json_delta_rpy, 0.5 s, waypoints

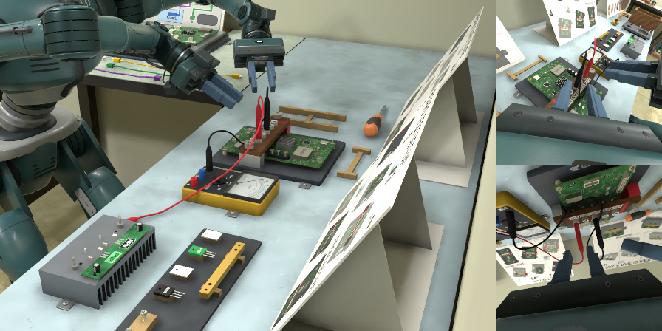R 422 171 937, 83 22 -50, -26 97 0, 28. L 425 273 937, 60 -63 -50, -72 -69 0, 28. Base. Camera 1192 -788 1413, -54 71 -46, 80 61 0

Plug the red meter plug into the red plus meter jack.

{"right": {"position": {"x": -25.5, "y": -44.7, "z": -5.5}, "rotation": {"roll": -5.2, "pitch": 16.0, "yaw": 9.3}, "grip": 0.28}}
